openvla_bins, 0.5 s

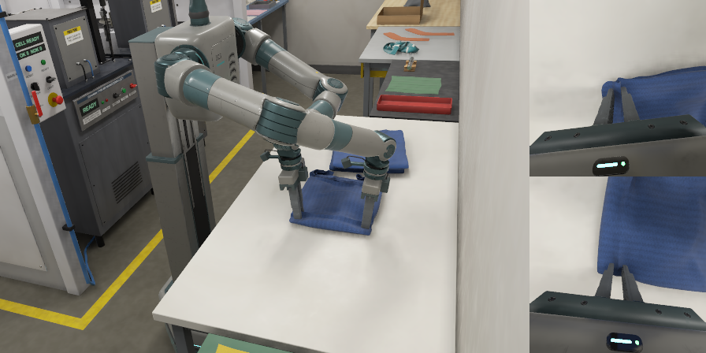R 308 137 1449, -3 86 51, 33 -48 81, 19. L 108 115 1514, 17 88 45, 33 -48 82, 17. Base. Camera 1687, -7 -87 -49

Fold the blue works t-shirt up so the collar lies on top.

130 126 134 128 128 128 8 130 126 133 129 129 127 10 128 128 128
